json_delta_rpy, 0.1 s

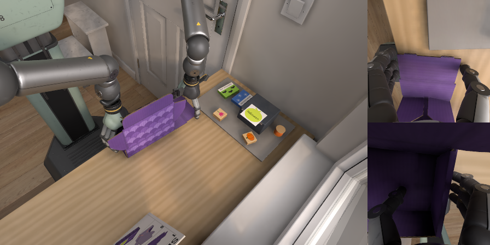R 438 65 811, 21 -10 -97, 6 -99 11, 83, tips 0 -53 145, 23 47 147, 0 47 147, -23 48 147. L 475 372 800, -6 1 -100, 99 -13 -6, 120, tips 0 70 145, 23 -67 147, 0 -67 147, -23 -67 147. Base. Camera 903 -110 1608, -38 41 -83, 69 72 5

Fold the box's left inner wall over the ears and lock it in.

{"right": {"grip": 0.63}, "left": {"position": {"x": -5.0, "y": 0.3, "z": -0.1}, "grip": 0.94}}
